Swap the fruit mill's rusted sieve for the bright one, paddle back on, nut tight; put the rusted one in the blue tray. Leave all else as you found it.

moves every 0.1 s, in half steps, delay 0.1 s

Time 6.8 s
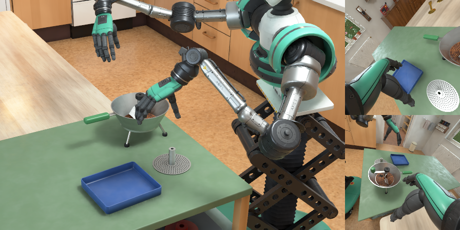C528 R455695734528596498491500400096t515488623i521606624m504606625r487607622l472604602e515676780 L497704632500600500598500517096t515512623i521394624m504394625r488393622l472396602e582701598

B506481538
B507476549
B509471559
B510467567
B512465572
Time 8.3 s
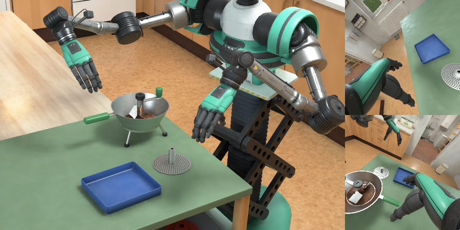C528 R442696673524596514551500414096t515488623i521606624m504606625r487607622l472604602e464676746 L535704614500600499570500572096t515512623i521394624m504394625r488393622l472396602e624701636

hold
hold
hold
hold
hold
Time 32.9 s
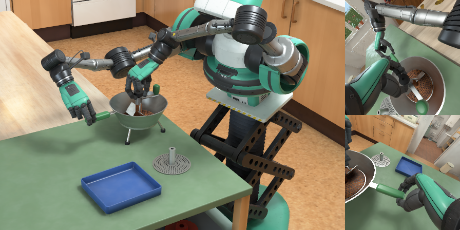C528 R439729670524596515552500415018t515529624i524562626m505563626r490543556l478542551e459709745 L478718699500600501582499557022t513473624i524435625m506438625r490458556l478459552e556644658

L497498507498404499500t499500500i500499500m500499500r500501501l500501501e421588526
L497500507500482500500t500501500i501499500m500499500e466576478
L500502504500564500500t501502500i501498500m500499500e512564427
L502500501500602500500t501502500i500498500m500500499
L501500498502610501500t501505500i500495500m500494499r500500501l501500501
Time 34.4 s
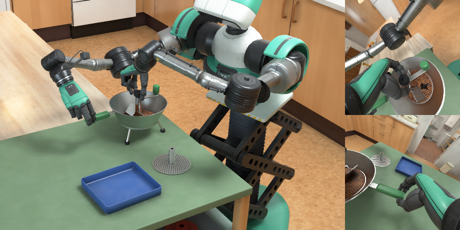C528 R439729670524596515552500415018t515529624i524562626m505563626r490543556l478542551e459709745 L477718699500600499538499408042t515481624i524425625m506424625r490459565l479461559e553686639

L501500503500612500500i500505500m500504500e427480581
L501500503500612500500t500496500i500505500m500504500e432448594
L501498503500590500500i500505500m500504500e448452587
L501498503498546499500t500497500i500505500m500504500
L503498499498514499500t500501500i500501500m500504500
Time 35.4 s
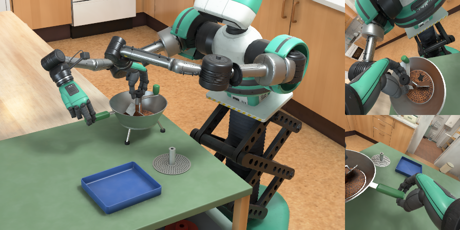C528 R439729670524596514552500415018t515529624i524562626m505563626r490543556l478542551e459709745 L477718701500600499459499409027t515477624i524433626m506436625r490460566l479461559e543678653

L502498494500390500500t502483496i499509497m499505497r500500497l501500497e577478410
L503498497500388500500t502482495i498511497m499508496r500500497
L503498499500386500500m499508496r500500497l501499497e575438448
L504498500501392503500t503483496i498512497m500510497r500500497
L504498500501402503500m500509497r500500497l500500498e551400503
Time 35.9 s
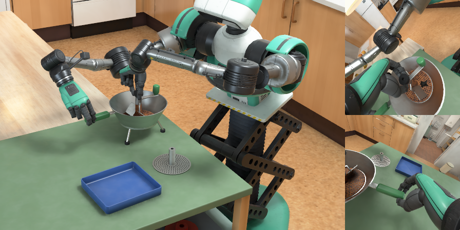C528 R439729670524596515552500415018t515529624i524562626m505563626r490543556l478542551e459709745 L477718699502600499556498417023t513473624i524434625m506437624r490460562l479460556e561666636

L504498501502408501500t504483495r500500497l500500498
L504500501500410500500
L504500501500412500500t505482495r500499497l500499498
L504500501500412500500e501412589
L506500502498406499500e483454569
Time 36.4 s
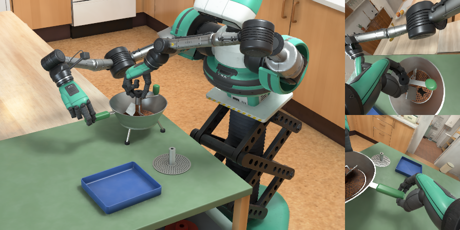C528 R439729670524596515552500415018t515529624i524562626m505563626r490543556l478542551e459709745 L477718699501600501599499487023t513474624i524435625m506437625r490459558l478460553e566638652

L503500503498398499500r500499498l500499499e460500542
L503500503497394501500e439534528
L502500505497390501500t504487497i499508498m500506498r500499499e425556526
L500500506498388499500t501496499i500502499m500502499r500500501e416578527
Ri497487495m500487494 L500500506498410499500t500501500i500499500m500499500r500501501l500501501e424590519
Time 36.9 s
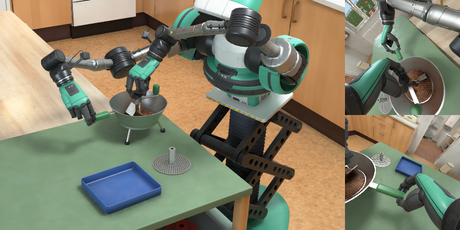C528 R439729670524596515552500415018t515529624i524562626m505563626r490543556l478542551e459709745 L478718699500600501567499574023t513474624i524435626m506437625r490458556l478458551e551648660

L500500506498490499500t501501500i500498500m500499500e469580470
L501502503500568500500t501502500i500498500m500499500e514562426
L503502499502604501500t501502500i500498500m500499499
L500500500502612501500t501506500i500494500m500493499r500500502l501500501
L499498502502612501500t501506500i500493500m500490499r500500504l501502503
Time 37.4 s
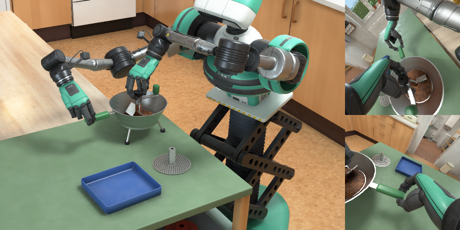C528 R439729670524596515552500415018t515529624i523562625m506563625r490543556l478542551e459709745 L478718700501600501585499552030t513476624i524431626m506433625r490459557l478459552e554663644

L500498500501610503500t501504500m501492500r500501504e553540437
L501498498501604503500r500502503l500501504
L501498498502598501500m500500501r500501503l500500503
L498498499504596500500l500499503
L498500499504596500500r500500502l501500502
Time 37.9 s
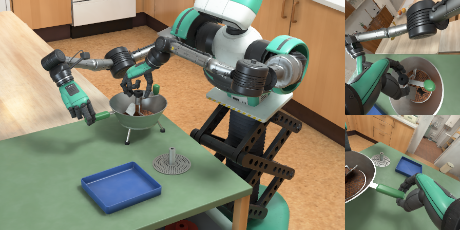C528 R439729670524596515552500415018t515529624i523562625m506563625r490543556l478542551e459709745 L478718699501600499591499458042t514481624i524425626m506424625r490461563l478461557e562676633

L497500501502600501500t501500500r500500502
L497500501502606501500r500499501l500500501e454536533
Ri499488496 L497500501502610501500t501496501i500506500m500505500r500499502
L499498502502610501500t500496500e432510568
L500500504500612500500t500496500i500506500m500505500e431476582
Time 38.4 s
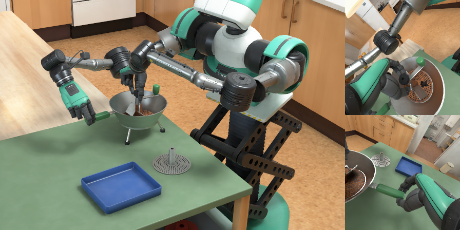C528 R439729670524596515552500415018t515529624i523562625m506563625r490543556l478542551e459709745 L477718699500600500516500401037t515480625i524428626m506427626r490460566l478461559e549686643

L502500505498612499500t500495500i500506500m500505500e431446597
L501498503498586499500i500506500m500505500e450456583
L502496501500542500500t500496500i499506500m500505500
Lt500501500i499501500m500505500
Lm500505500
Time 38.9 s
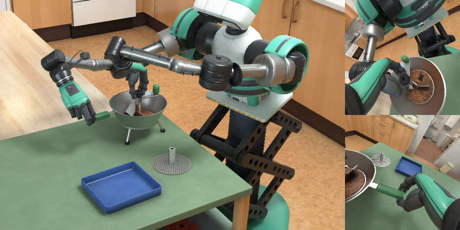C528 R439729670524596515552500415018t515529624i524562625m506563625r490543556l478542551e459709745 L477718700500600500448500415026t515476625i524434626m506435626r490460566l478461559e539679658

Li500501499m500503500
L498500499498474499500t501491498i500507498m500503498r500500499
L499500497498430499500t501484497i499510498m500506497r500500497l501500497e541494435
L500498494498400499500t502479495i498513497m500509496
L502498494500390500500t502481495r500500497e576478412
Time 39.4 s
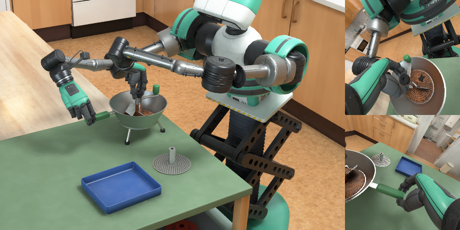C528 R439729670524596515552500415018t515529624i524562625m506563625r490543556l478542551e459709745 L477718700500600499479499402023t514474624i524434626m506437625r490460565l479461558e547677647

L503498497500388500500i498513496m500509496r500500497l501500498
L503498497500386500500t504482495l501500498e574438450
L505498498502392501500r500500497l500500498
L506498500501402503500r500500497l500500498e552398504
L506500500500408500500
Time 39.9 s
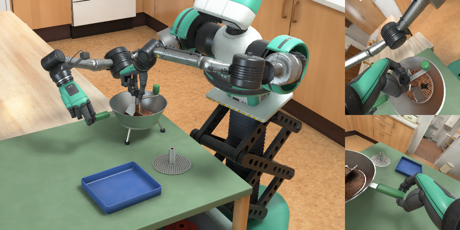C528 R439729670524596515552500415018t515529624i524562625m506563625r490543556l478542551e459709745 L477718699501600500572499430022t513473624i524435626m506437625r491460560l479461555e564660637

L506500502500412500500t505482494r499499497l500499498e524380563
L506500502500414500500
L506500502498412499500t506481495l500499498e500412591
L506500502498406499500e481458568
L505500504498402499500t506482495r500498499l500499499e462500541
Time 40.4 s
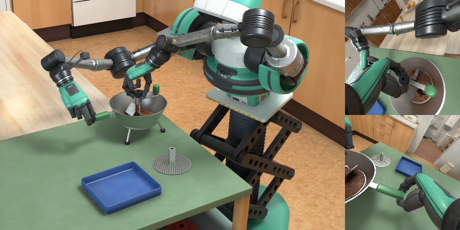C528 R439729670524596515552500415018t515529624i524562625m506563625r490543556l478542551e459709745 L477718699501600501600499505022t514473624i524435626m506437625r490460557l479460552e565636655

L502500505498396499500e442532526
L501500507497392501500t504487497i498509498m500506498r500499500e426556524
L500500506497390501500t501496499i499502499m500502499r500501500e417576525
L500500506498410499500t500501500i500499500m500499500l500501500e424588517
L500500506500490500500i500498500m500498500r500501500e466586467
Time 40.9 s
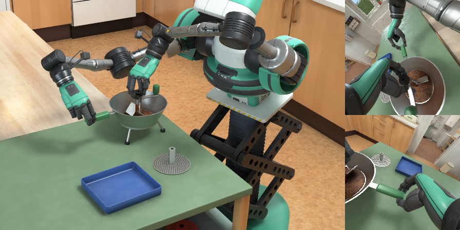C528 R439729670524596515552500415018t515529624i524562625m506563625r490543556l478542551e459709745 L478718699500600501552499585024t513475624i524435626m506436625r490459557l478459551e548652661

L499502504500568500500t501501500i500498500m500499500e515568420
L501500498502604501500t501502500i500498500m500499500
L503500499502610501500t501506500i500493500m500494500r500501502l501500502e559526418
L502498501502610501500t501508500i500491499m500489499r500502503
L499498502502610501500t501505500i500494499r500500506l501501505
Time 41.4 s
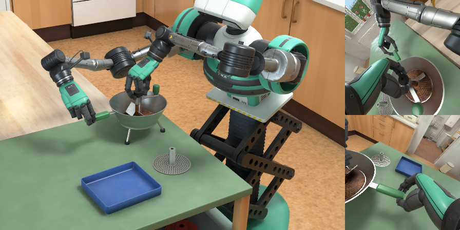C528 R439729670524596515552500415018t515529624i524562625m506563625r490543556l478542551e459709745 L478718700501600501594499533035t514479624i524428626m506430626r490460558l478460552e557664640

L500500500502606501500t501501500m500496500r500500504l500501503
L499498497503600503500e523550468
L498498499504596501500r500500502l500500502
L498498499502596501500m500501500r500500502
L497500501502600501500r500500502
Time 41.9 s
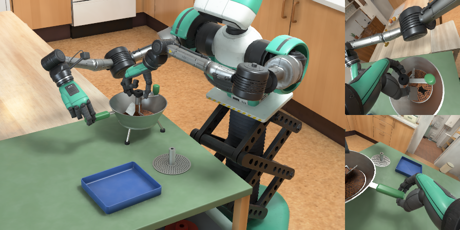C528 R439729670524596515552500415018t515529624i524562625m506563625r490543556l478542551e459709745 L477718699501600499582499442042t515482624i524424625m506424625r490461563l478461557e561679633

L499500502502606501500r500500502l500500502e455540532
L499498502502610501500t500495500i499504500m500505500r500499502
L499498502502610501500e433512566
L500500504501612498500i500504500m500505500e430478584
L500500504500612500500t500496500i500504500m500505500l501500501e434446596
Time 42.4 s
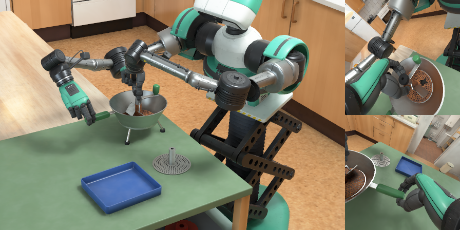C528 R439729670524596515552500415018t515529624i524562625m506563625r490543556l478542551e459709745 L477718700501600500495500400034t515478624i523428625m506429625r490460566l478461559e546684648

L501498503500586500500i500504500m500505500
L500496500498540499500t499500500i500504500m500505500e478482545
L500498500497510501500t500502500i500504500m500505500
Li500504500m500505500
L501500498498500499500t500496499i500501500m500502499
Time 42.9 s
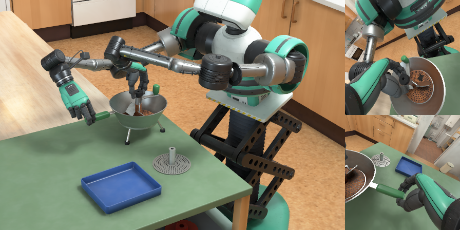C528 R439729670524596515552500415018t515529624i524562625m506563625r490543556l478542551e459709745 L477718700500600500448500415028t515477624i524433625m506435626r490460566l479461560e539678658

L501500498t501487498i499503499m500504498r500500498l500500498
Lt501481496i499506498m500507497r500500497l500500497
L501500498500476500500t502482495i499508497m500508496
L501498496500432500500t502482495i499509497m500510496r500500497l501500497e543496431
L501498496500400500500i499509498r500500497
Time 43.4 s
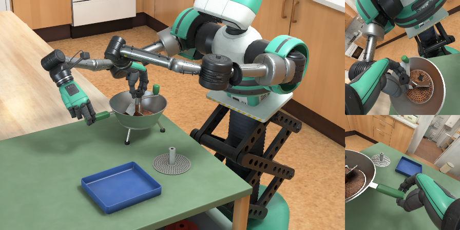C528 R439729670524596514552500415018t515529624i524562625m506563625r490543556l478542551e459709745 L477718700500600499460499408023t515473624i524434625m506436625r490460563l479461557e543678652

L501498496500388500500l501500498e576474412
L503498497500388500500r500500497l500500498
L505498498500388500500e574438450
L505500498500392500500r499500497l500500498
L504500500500402500500e552398506
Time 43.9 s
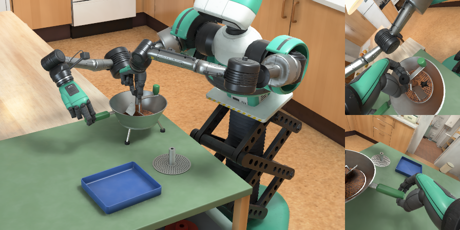C528 R439729670524596515552500415018t515529624i524562625m506563625r490543556l478542551e459709745 L477718699501600499558498418023t514473624i524434625m507436625r491460559l479461554e562665636

L504500500499410502500
L504500501499412502500t504483495r500499499l500499499
L504500501500412500500e513386591
L504502501498412499500e501410595
L504502501498408499500t505482495r500499499l500499499e483458569
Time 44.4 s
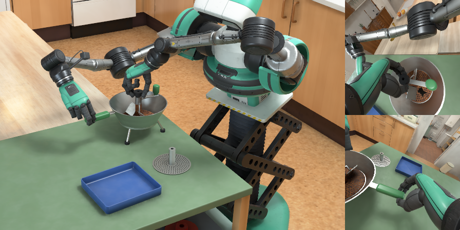C528 R439729670524596515552500415018t515529624i524562625m506563625r490543556l478542551e459709745 L477717699501600501599499488023t514473624i524434625m507436625r490459557l479460552e567637654

L503502503498402499500e462500541
L503502503498396499500e439532528
L500502504498392499500t503487497i499506499m499507498e426554524
L500500506498390499500t500496499i500502499m500502499e416574527
L500500506498410499500t500500499i500499500m500499500e422588516
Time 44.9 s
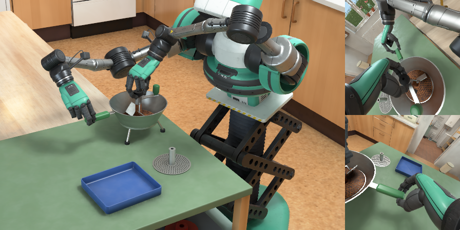C528 R439729670524596515552500415018t515529624i524562625m506563625r490543556l478542551e459710745 L478717699500600502559499581024t514474624i524434625m506436625r490459557l478459551e552646661

L499502504498490499500t501501500i500498500m501498500e464590462
L499502502500568500500t502501500i500498500m500498500e513568419
L501500498500604500500t501502500i500497500
L500500500499612502500t500506500i500494500m500492500r500501502l500501501e557526417
L500500500502612501500i500494500m500491499r500501504l500501504
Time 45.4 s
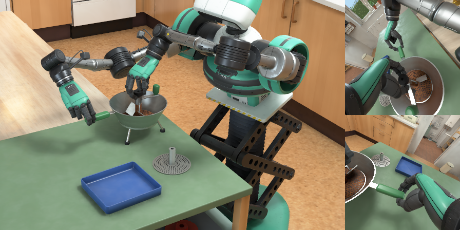C528 R439729670524596515552500415018t515529624i524562625m506563625r490543556l478542551e459709745 L478718700501600501585499552030t515477624i524431625m507433625r490459557l478459551e555661644

L502498501502610501500m500493500l500501503
L500498500501606503500r500500506l501501505e539548451
L498498499501600503500l501501504
L498496499504598501500r500500504l501501504
L498498499502598501500l500500502
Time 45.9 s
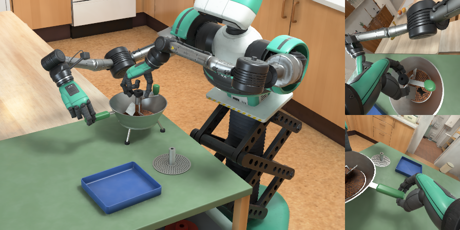C528 R439729670524596514552500415018t515529624i524562625m506563625r490543556l478542551e459709745 L478718700501600499591498458042t514482624i524425625m507424625r490460564l479461558e562675633

L498498499502600501500r500500502
L497500501502606501500l500500501e455542532
L497500501502610501500t501496500i500504500m500505500
L499498502502610501500e430514567
L500500504503612499500t500496500i500504500m500505500e431480582
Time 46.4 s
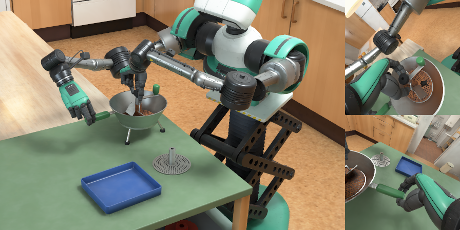C528 R439729670524596515552500415018t515529624i524562625m506563625r490543556l478542551e459709745 L477718699500600499516499401038t515480624i524427625m507427625r490460566l479461560e549685643

L500500504500612500500t500496500i500504500m500505500e434448596
L500498504500586500500i500504500m500505500
L501496503498542499500t500497500i500504500m500505500e478484545
Lt500497500i500504500m500505500
Lt500501500i499504500m500505500
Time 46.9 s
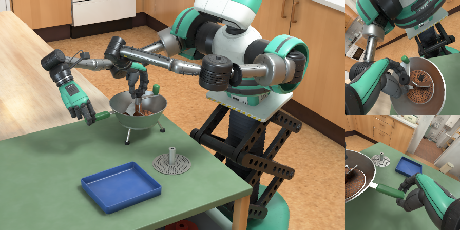C528 R439729670524596515552500415018t515529624i524562625m506563625r490543556l478542551e459709745 L477718700500600500447500415027t515476624i524433625m507434625r490460566l479461560e539678659

L501500498t500498500i499501500m500502499
L499500497498474499500t501490498i499504499m499504498r500500498l500500498
L500500496498430499500t502482496i499507498m499507497r500500497l501500497e545494432
L500498494499400502500t502482495i499509497m499508496
L502498494499388502500t502482495i499511497m500510496r500500497l501499497e579476409
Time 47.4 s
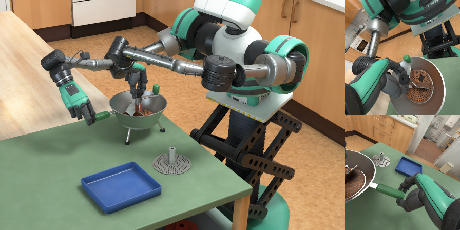C528 R439729670524596515552500415018t515529624i524562625m506563625r490543556l478542551e459709745 L477718700501600499478499402024t514473624i524433626m506435625r490460564l479461557e547677647

L503498497500386500500r500500497e578458428
L503498497502388501500t503484496i498511497l500500498e573436452
L505498498502394501500r500500497l500500498
L504498500502402501500e548396510
L504500500500408500500t504483495r500500497l500499498
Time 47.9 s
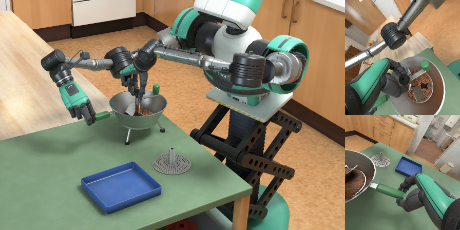C528 R439729670524596515552500415018t515529624i524562625m506563625r490543556l478542551e459709745 L477718699501600500571499430023t513473624i524434625m506436625r491460560l479460554e564658638

L506500502500410500500
L506500502500412500500
L504500501498410499500m500509497r499499499l500499499
L504502501498402499500e486442594
L503502503497394501500e465490559
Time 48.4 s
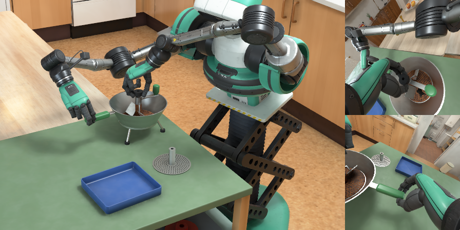C528 R439729670524596515552500415018t515529624i524562625m506563625r490543556l478542551e459709745 L478717699501600501600498506023t514473624i524434625m506437625r490459557l479459552e566633660

L503500503497390501500t505483495r500499499l500499499e442528531
L500500504498390499500t503489497i499506498m500505498e425554522
L498500506498388499500t500498500i500501500m500501500r500501500l500501500e416572522
L500500506498422499500t499500500i500499500m500499500r500501501l500501501e432584499
L500502504498508499500t501500500i500497500m500498500e472588439
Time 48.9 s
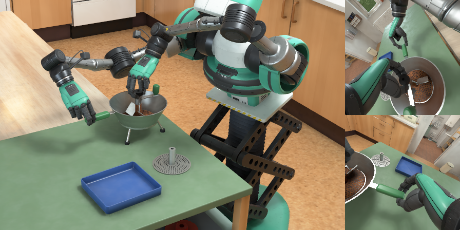C528 R439729670524596515552500415018t515529624i524562625m506563625r490543556l478542551e459709745 L478717700500600501549499587025t512475624i525434625m506436625r490459557l478459551e549647664

L500502500500580500500t502501500i500497500m500499499e516580396
L501500498502608501500t501502500i500497500m500499499
L500500500501612503500t501507500i500493500m500491500r500500502l501500502
L499498502501612503500l501502503
L500498500502610501500t501504500i499496500r500499504l500501502e549548436
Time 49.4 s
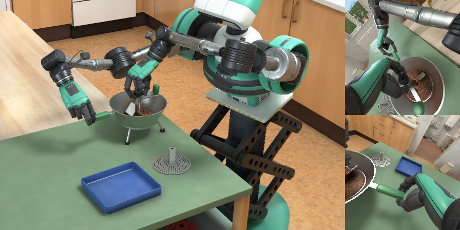C528 R439729670524596514552500415018t515529624i524562625m506563625r490543556l478542551e459709745 L478718700501600500596499529036t514479624i525427625m506429625r490460559l478459553e558663640

L500498500504604501500r500500504l501502503
L500498500504598501500m500499500l501502503
L498498499504596501500r500500502l501501503
L498498499504598501500r500500502
L497500501502602501500r500500502e467554517
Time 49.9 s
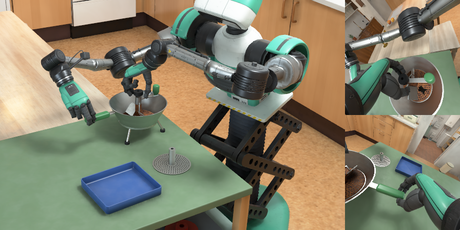C528 R439729670524596515552500415018t515529624i524562625m506563625r490543556l478542551e459709745 L477717699501600499580498440042t515482624i524425625m506425625r490459563l479462558e561679633

L497500501502606501500t500499500i500501500m500501500r500500502l500499502e452534535
L499498502502610501500t500495500i500505500m500505500
L499498502502612501500e431512569
L499500504502612501500t500496500i500505500m500505500e432472585
L500500504500610500500t500496500i500505500m500505500e437450598
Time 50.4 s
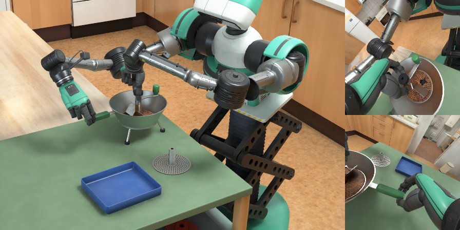C528 R439729670524596515552500415018t515529624i524562625m506563625r490543556l478542551e459709745 L477718699500600500491500400033t515478624i524430625m506429625r490459566l479461560e545682649

L501498503499578502500i500505500m500505500
L502498501498534499500t500496500i500499500m500505500e483486536
Lt500501500i500498500m500505500
Lt500499500i500502500m500501500
L500500500497498501500t501491498i499506499m500504498r500500499l500500499
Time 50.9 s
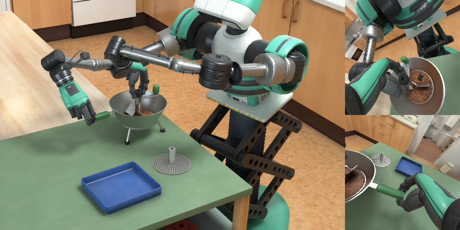C528 R439729670524596515552500415018t515529624i524562625m506563625r490543556l478542551e459709745 L477718700500600500447500415029t515476624i524431625m506434626r490459566l479461560e539678659

L499498497497466501500t502484496i499510498m500507497r500500497l500500497
L499498497500422500500t502487497i499507498m500506497l501500497e549492425
L501498496500396500500t502487497i499508498m500507497r500500497
L501496496500388500500t502485496r500500497l501499498e579470415
L503498497500386500500t502483495i499510497m499508497l500500498
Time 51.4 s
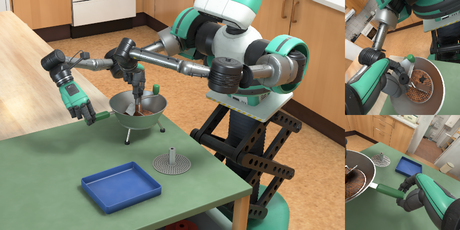C528 R439729670524596515552500415018t515529624i524562625m506563625r490543556l478542551e459709745 L477718700501600498503498400025t514474624i524433625m506435625r490459562l479461557e552674642

L503498497500388500500r500500497l500500498e574432456
L503498499501394503500i498510497l500500498
L502498501501404503500t503484496m500508497r500499497l500499498e547392517
L504498501500410500500
L504498501500412500500r500499498l500499498
